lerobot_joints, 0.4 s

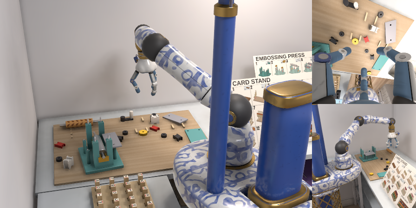R joints -34 58 -62 70 47 79 95, 619 19 210, -3 -5 -100, -48 -87 6, 69, tips 0 -43 145, 37 21 145, -37 21 145. Torso joints 578. Base. Camera -885 794 935, 80 -43 -43, -48 -88 -1
{"j1.pos": -34.0, "j2.pos": 58.3, "j3.pos": -62.5, "j4.pos": 70.4, "j5.pos": 46.9, "j6.pos": 79.4, "j7.pos": 95.3, "grip.pos": 49, "thumb_x.pos": 0.0, "thumb_y.pos": -42.9, "thumb_z.pos": 145.2, "index_x.pos": 36.7, "index_y.pos": 21.2, "index_z.pos": 145.1, "middle_x.pos": -37.2, "middle_y.pos": 21.4, "middle_z.pos": 145.5, "t1.pos": 578.3, "forward.pos": 0.0, "left.pos": 0.0, "turn_left.pos": 0.0}

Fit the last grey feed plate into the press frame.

{"j1.pos": -17.3, "j2.pos": 66.4, "j3.pos": -64.6, "j4.pos": 51.8, "j5.pos": 52.4, "j6.pos": 88.6, "j7.pos": 120.4, "grip.pos": 49, "thumb_x.pos": 0.0, "thumb_y.pos": -42.5, "thumb_z.pos": 144.9, "index_x.pos": 37.0, "index_y.pos": 21.3, "index_z.pos": 145.2, "middle_x.pos": -37.3, "middle_y.pos": 21.1, "middle_z.pos": 145.4, "t1.pos": 578.2, "forward.pos": -0.1, "left.pos": 0.1, "turn_left.pos": 0.0}
